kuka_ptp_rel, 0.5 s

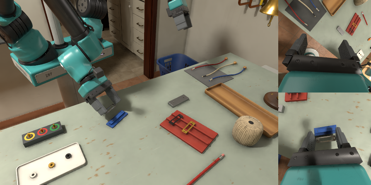R joints -13 44 125 25 -39 147, 600 -131 852, 75 13 -64, 18 -98 1, 60. L joints 6 16 131 -106 10 -64, 587 287 1020, 56 -6 -83, 33 -90 29, 94. Camera 1026 -405 1289, -57 55 -61, 70 71 0

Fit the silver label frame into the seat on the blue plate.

R: PTP_REL {A1 0.13, A2 1.07, A3 -2.32, A4 0.50, A5 1.15, A6 -0.81}
R: GRIP(56.7)
